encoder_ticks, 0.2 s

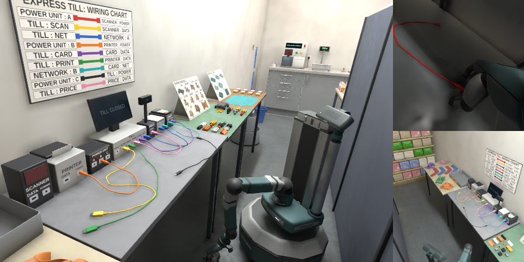R joints 4 76 113 -48 23, 511 -7 -3, 10 23 -97, 92 -39 0, 11, tips 17 29 106, 18 65 108, 6 44 74. Torso joints 22. Base. Camera 1057 1011 1343, -34 -87 -36, -94 34 5
2097,2914,3330,1499,2313,11,17,29,106,18,65,108,6,44,74,22,0,0,2048

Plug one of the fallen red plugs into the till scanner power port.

2097,2918,3326,1499,2313,11,17,29,106,17,65,108,6,44,74,22,0,0,2048
